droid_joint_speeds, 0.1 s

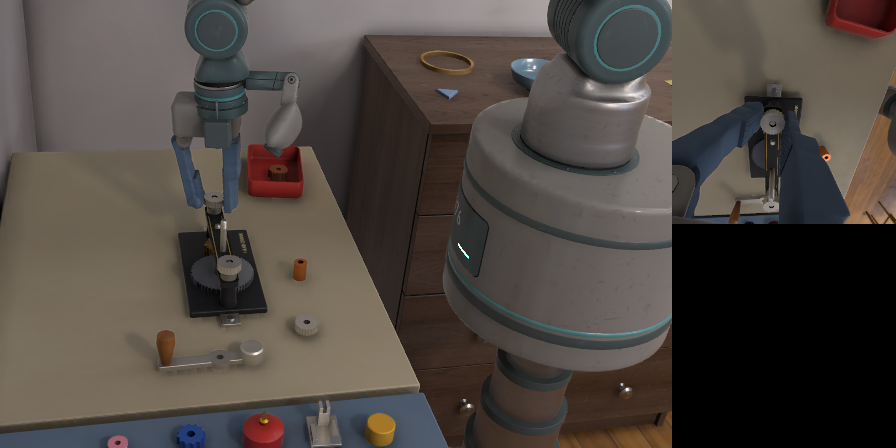R joints 0 39 115 1 30 -84, 505 1 69, -7 1 -100, -99 12 7, 27. Torso joints 257. Base. Camera 523 991 652, -15 -84 -52, -99 11 10

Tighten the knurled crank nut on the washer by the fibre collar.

[0.01, -0.01, 0.01, 0.15, -0.06, 1.14, 0.82, 0.000, 0.000, 0.000, 0.00]
